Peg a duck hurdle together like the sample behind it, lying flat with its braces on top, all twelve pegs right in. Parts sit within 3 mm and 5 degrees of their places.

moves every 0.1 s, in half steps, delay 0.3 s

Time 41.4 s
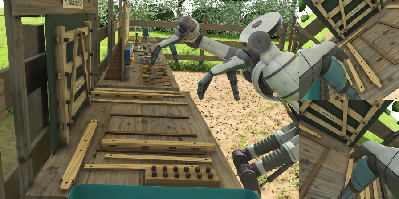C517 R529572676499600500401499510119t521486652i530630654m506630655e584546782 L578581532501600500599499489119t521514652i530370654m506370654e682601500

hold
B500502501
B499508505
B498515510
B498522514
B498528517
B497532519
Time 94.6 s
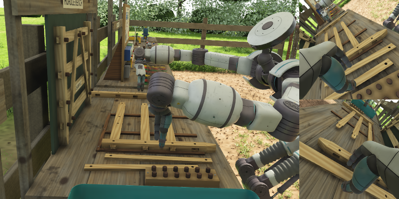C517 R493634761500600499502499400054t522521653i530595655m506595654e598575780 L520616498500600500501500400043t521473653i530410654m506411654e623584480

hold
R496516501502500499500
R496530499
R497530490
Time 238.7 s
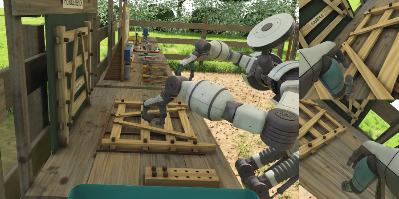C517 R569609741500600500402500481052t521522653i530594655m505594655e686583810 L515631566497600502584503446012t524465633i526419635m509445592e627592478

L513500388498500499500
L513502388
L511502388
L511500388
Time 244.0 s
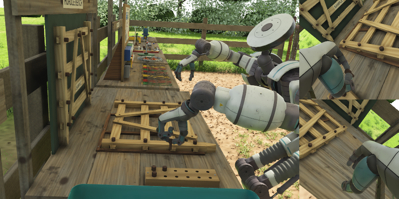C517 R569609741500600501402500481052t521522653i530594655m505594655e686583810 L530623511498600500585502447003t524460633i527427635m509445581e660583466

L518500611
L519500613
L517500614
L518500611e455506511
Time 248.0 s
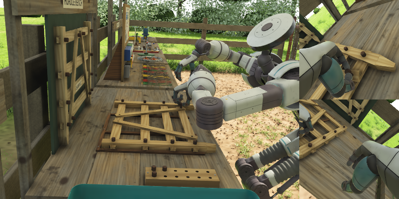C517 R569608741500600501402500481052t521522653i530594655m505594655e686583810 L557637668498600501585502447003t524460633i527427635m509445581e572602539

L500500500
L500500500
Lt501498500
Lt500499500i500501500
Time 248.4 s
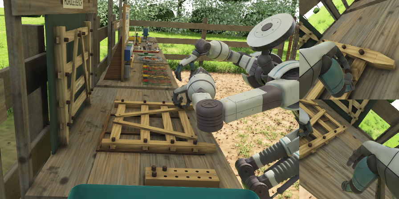C517 R569608741500600501402500481052t521522653i530594655m505594655e686583810 L557640668498600501585502447003t524460633i527427635m509445581e572604539

L500498500t500501500i500499500
hold
Li500499500
Lt500501500i500499500
Lt500503500i499497500
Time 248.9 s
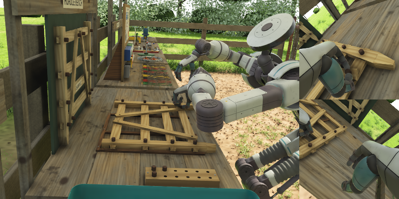C517 R569609741500600501402500481052t521522653i530594655m505594655e686583810 L557640668498600501585502447005t524461633i527426636m509445581e572604539

Lt500506500i499493499m500501503
Lt500504500m500501507
Lt500501500i500497500m500500508
Lm500500507
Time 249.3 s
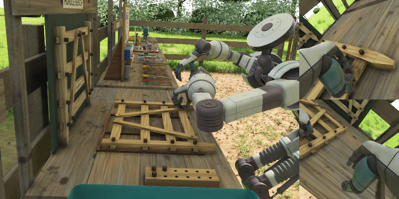C517 R569609741500600501402500481052t521522653i530594655m505594655e686583810 L557640668498600501585502447008t524463633i526424636m509445581e572604539

Lm500500505
hold
hold
L499470498
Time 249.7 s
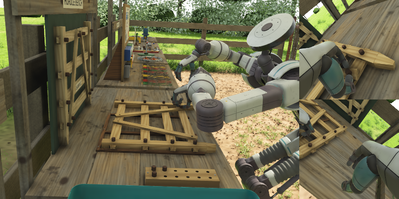C517 R569609741500600501402500481052t521522653i530594655m505594655e686583810 L557640668498600501585502447012t524465633i526419635m509446590e572604539

L497444490
L493446456e511464459
L486468419e534474419
L481486393e555486396
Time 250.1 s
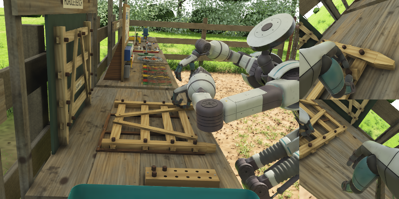C517 R569609741500600501402500481052t521522653i530594655m505594655e686583810 L557636668498600501585503447012t524465633i526419635m509446592e572601539

L480496389e564494393
L480502389e571496395
L480502391e576494398
L480500389e582492405
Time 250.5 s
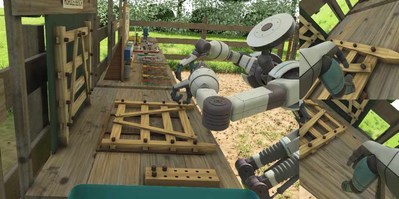C517 R569608741500600500402500481052t521522653i530594655m505594655e686583810 L554630650497600501585503447012t524465633i526419635m509446592e582597519

L482502389e586490410
L482502389e588488418
L480502391e587488426
L480500391e588486432
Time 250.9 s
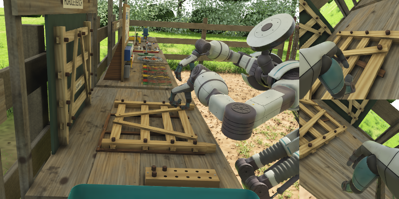C517 R569609741500600500402500481052t521522653i530594655m505594655e686583810 L550630630498600501584502447012t524465633i526419635m509446592e594596503

L480500391e590486438
L480500389e590482444
L480502389
L482502391
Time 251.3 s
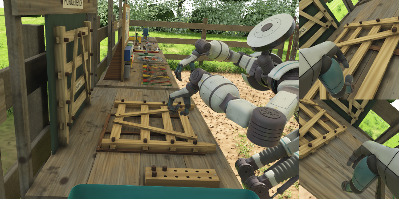C517 R569609741500600500402500481052t521522653i530594655m505594655e686583810 L546630604498600501584502446012t524465633i526419635m509446592e618593483

L480500391
L480500389
L480502389
L480502391e562480477
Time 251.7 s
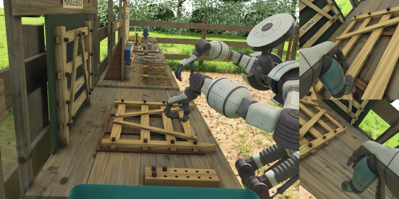C517 R569609741500600500402500481052t521522653i530594655m505594655e686583810 L541631580498600501584502446012t524465633i526419635m509446592e636590474

L480500391
L480500389
L482502389
L482502391
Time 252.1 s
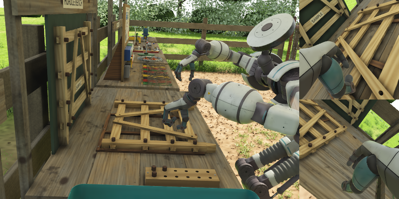C517 R569609741500600501402500481052t521522653i530594655m505594655e686583810 L537631556498600501584502447012t524465633i526419635m509446592e649586469

L480500391
L480502391
L480502391
L482502391e512488497
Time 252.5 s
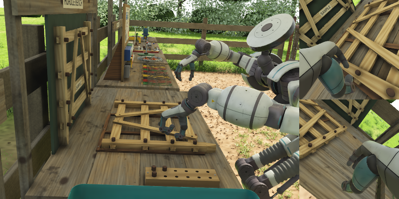C517 R569608741500600501402500481052t521522653i530594655m505594655e686583810 L533631533498600502584502446012t524465633i526419635m509446592e657585467

L482500389e508492500
L480498391e498500501
L481504395e494504502
L484504411e488502501
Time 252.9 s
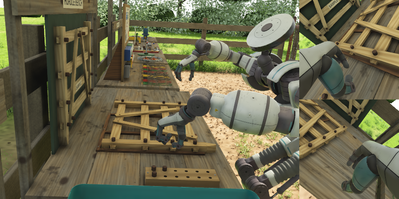C517 R569609741500600501402500481052t521522653i530594655m505594655e686583810 L528631509498600502584502446012t524465633i526419635m509446592e660584467

L488500433
L494500464
hold
hold
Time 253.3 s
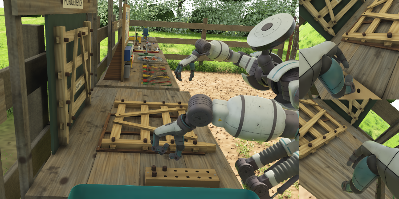C517 R569609741500600501402500481052t521522653i530594655m505594655e686583810 L525632489498600502584503446012t524465633i526419635m509446592e658584467

hold
L500514500
L500530500
L500538500
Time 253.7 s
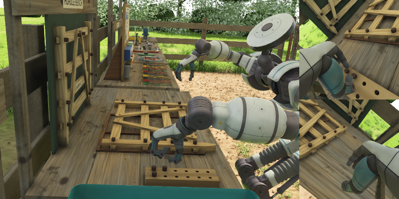C517 R569608741500600501402500481052t521522653i530594655m505594655e686583810 L524632486498600501584502447012t524465633i526419635m509446592e658584467

L498534501
L501530502
L501526502
L500516500
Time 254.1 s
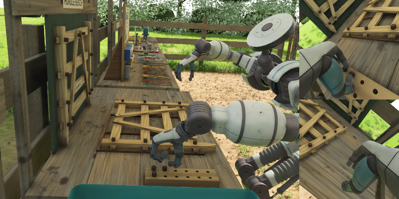C517 R569609741500600501402500481052t521522653i530594655m505594655e686583810 L524637486498600501585502447012t524465633i526419635m509446592e658585467

hold
hold
Lt500499500i500502500
Lt500496500i500505500
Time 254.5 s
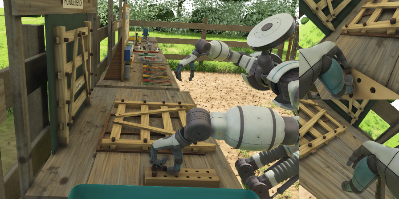C517 R569609741500600501402500481052t521522653i530594655m505594655e686583810 L524642486498600501585502447012t524465633i526419635m509446592e658586467

Li500505500
Lt500496500i500505500
Li501505500
Lt500498500i501505500
Lt500501499i500501499
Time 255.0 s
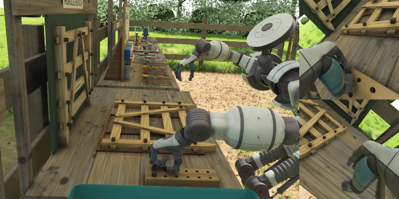C517 R569609741500600501402500481052t521522653i530594655m505594655e686583810 L524642486498600501585502447006t524462633i526424636m509446592e658586467

Lt500499498i500502498m500500498
Lt501498498m500501496
Lt501496499i501504499
Lm500500496
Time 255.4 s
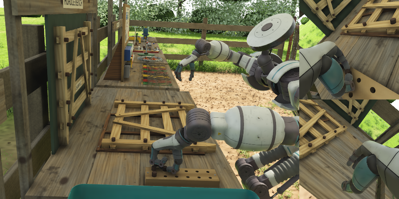C517 R569609741500600501402500481052t521522653i530594655m505594655e686583810 L524642486498600501585502447005t524461633i527427635m509446592e658586467

Lm500500496
Lm500500496
L500496500m500500496
L500480500m500500497
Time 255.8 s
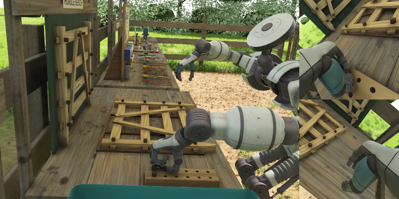C517 R569609741500600501402500481052t521522653i530594655m505594655e686583810 L524642486498600501585502447003t524460633i527428635m509446587e658586467

L500462500
L500446500m500499498
L499436504
L492434523
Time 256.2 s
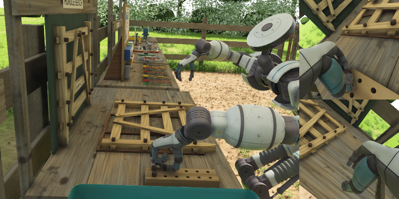C517 R569609741500600501402500481052t521522653i530594655m505594655e686583810 L524638486498600501585502447003t524460633i527428635m509447583e658585467

L482440545
L469462572
L461488593e457504511
L459500602e448504513
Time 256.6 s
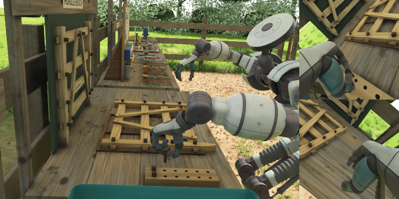C517 R569608741500600501402500481052t521522653i530594655m505594655e686583810 L522625491498600501585503447004t524460633i527428635m509446581e655584467

L459500602e446508516
L459500602e443510519
L459500602e440510522
L459500602e437510525
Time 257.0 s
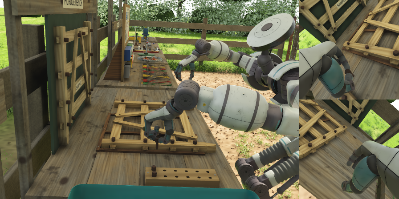C517 R569609741500600501402500481052t521522653i530594655m505594655e686583810 L514623511498600501585502447004t524460633i527428635m509446581e644586470

L459502602e433508528
L457500602e434504530
L457500602e434502532
L459500602
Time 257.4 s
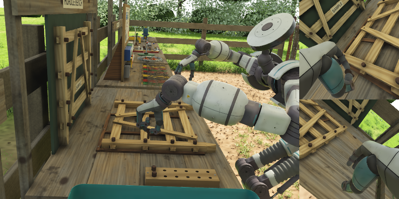C517 R569609741500600501402500481052t521522653i530594655m505594655e686582810 L506623533499600501585502447004t524460633i527428635m509446581e631588476

L459498602
L459500602
L459500602
L459500602e432500551
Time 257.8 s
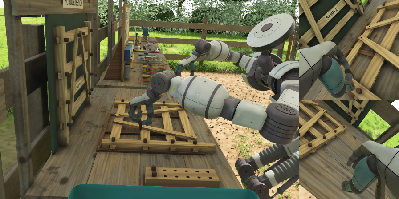C517 R569608741500600501402500481052t521522653i530594655m505594655e686583810 L497623555499600501585502447004t524460633i527428635m509446581e616589484

L459500602e433496555
L461500601e434498559
L461500601e435500563
L459500602e436500567
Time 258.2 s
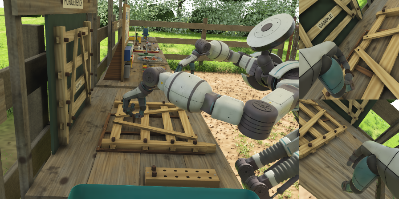C517 R569608741500600501402500481052t521522653i530594655m505594655e686583810 L488623577499600501585502447004t524460633i527428635m509446581e601589495

L459500602e437498571
L459500602e441498574
L459500602e444496577
L459500602e447496580
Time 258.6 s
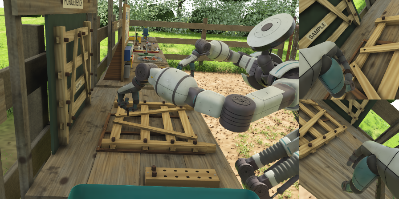C517 R569609741500600501402500481052t521522653i530594655m505594655e686583810 L479623599499600501584502447004t524460633i527428635m509446581e587589510

L462502597e452496579
L472514575
L483524547
L491520517
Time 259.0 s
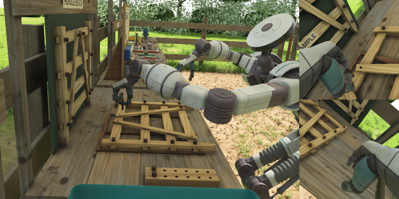C517 R569609741500600501402500481052t521522653i530594655m505594655e686583810 L471623620499600501585501447004t524460633i527428635m509446581e575588528

L497506505
hold
hold
L500514500
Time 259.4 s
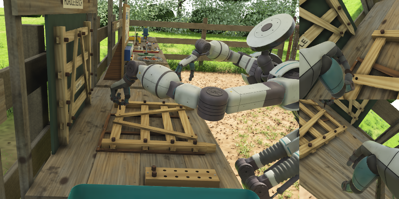C517 R569609741500600501402500481052t521522653i530594655m505594655e686583810 L468627627498600501585502447004t524460633i527428635m509446581e572589533

L498528499
L498532499
L500526500
L500522500
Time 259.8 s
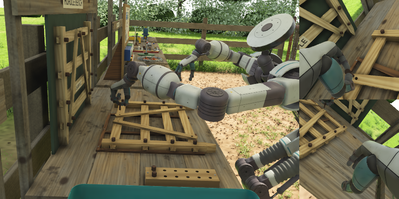C517 R569609741500600501402500481052t521522653i530594655m505594655e686583810 L468629627498600501585502447004t524460633i527428635m509446581e573591533

L500518500
L500520500
L500524500
L500528500e502506499
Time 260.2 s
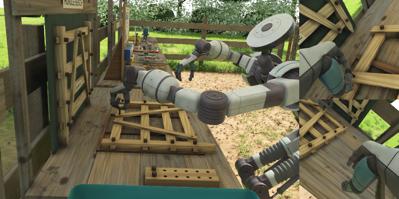C517 R569608741500600501402500481052t521522653i530594655m505594655e686583810 L468634627498600501585502447004t524460633i527428635m509446581e573594533

L500526500
L500516500
hold
hold
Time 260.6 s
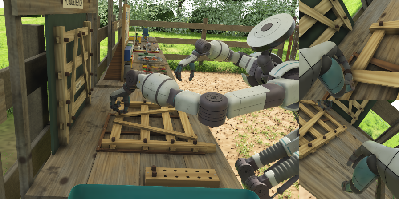C517 R569608741500600501402500481052t521522653i530594655m505594655e686583810 L468639627498600501585502447004t524460633i527428635m509446581e573595533

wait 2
Lt501498500i500502499
Lt500499500i500501500
Lt500501500i500499500
hold
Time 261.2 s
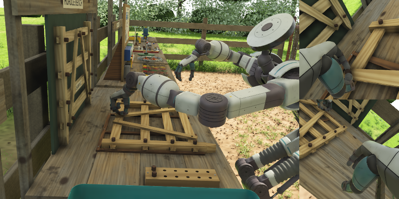C517 R569609741500600501402500481052t521522653i530594655m505594655e686583810 L468640627498600501585502447004t524460633i527428635m509446581e573596533

Lt500501500i500499500
Lt500501500i500499500
Lt500503500i500497500
Lt500505500i499493500m500500503
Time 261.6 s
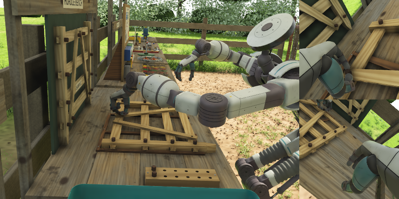C517 R569609741500600501402500481052t521522653i530594655m505594655e686583810 L468640627498600501585502447006t524462633i527426636m509446581e573596533

Lt500504500m500500507
Lt500501500m500500508
Lt500498500m500500507
Lt500498500i500500499m500500505
